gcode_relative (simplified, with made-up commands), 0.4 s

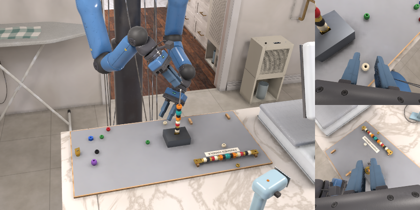R 497 79 294, 37 60 -71, 85 -52 0, 15. L 392 78 55, 45 -55 -71, -77 -63 0, 32. Base. Camera 1511 -282 921, -79 23 -57, 25 97 3

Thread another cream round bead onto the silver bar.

T1 G91 G1 X1.3 Y2.0 Z-0.6 A0.0 B0.0 C-0.2 S10.4
T2 G91 G1 X0.1 Y-0.4 Z-2.6 A0.0 B0.0 C0.6 S32.3
